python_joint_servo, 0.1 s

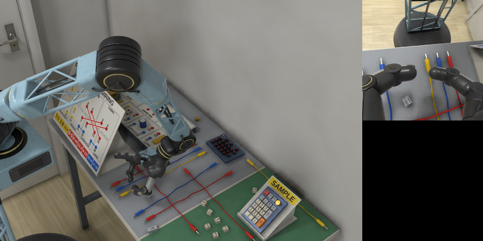R joints 54 54 27 113 -26 64 -84, 388 -236 72, -60 29 -74, 28 95 15, 19, tips 0 -22 158, 30 125 157, 0 20 160, -30 125 157. Torso joints 580. Base. Camera -204 -1207 1358, 49 58 -65, 76 -64 1
arm.servo_j([0.950, 0.949, 0.465, 1.966, -0.462, 1.123, -1.469])
arm.gripper.move(0.019)
arm.move_thumb(0.000, -0.022, 0.158)
arm.move_index(0.030, 0.125, 0.157)
arm.move_middle(0.000, 0.020, 0.160)
arm.move_ring(-0.030, 0.125, 0.157)
torso.move(0.580)
base.move(0.000, 0.000, 0.000)

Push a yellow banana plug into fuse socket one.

arm.servo_j([0.917, 1.006, 0.448, 1.980, -0.484, 1.093, -1.457])
